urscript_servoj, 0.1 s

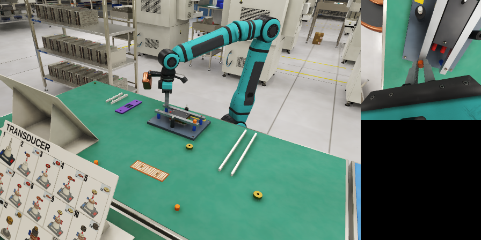R joints 57 -13 122 0 72 23, 299 -373 877, 0 0 -100, 99 17 0, 15. Camera 1453 -149 1460, -86 -11 -50, -16 99 6
servoj([1.0025, -0.2355, 2.1223, -0.0025, 1.2516, 0.4028])
rq_move(221)

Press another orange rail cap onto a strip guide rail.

servoj([1.0014, -0.2319, 2.1345, -0.0028, 1.2358, 0.4040])
rq_move(255)
